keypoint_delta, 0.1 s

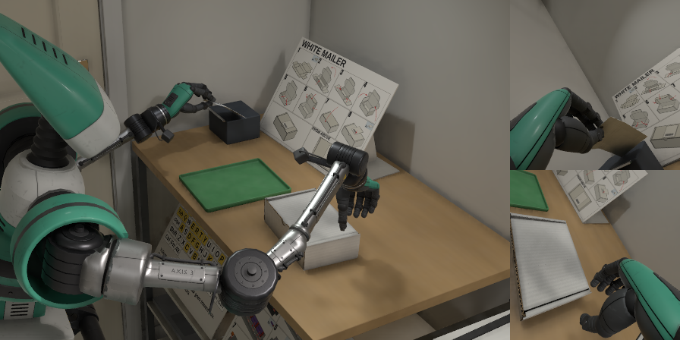R 218 887 1417, -1 100 0, 40 1 92, 45, tips 15 17 125, 21 77 126, 4 77 125, -13 78 122, -27 80 109. L -108 871 1985, 75 34 56, -27 94 -21, 0, tips 15 -41 124, 21 -53 125, 4 -52 125, -12 -49 121, -27 -50 109. Base. Camera 1834, 1 48 88, 100 -2 0

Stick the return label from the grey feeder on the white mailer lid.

R500500500498500496502500504t500500500i500500500m500500500r500500500l500500500 L502482492498501500498501500t501493498i499503498m500503499r500500500l500499500 B500500500
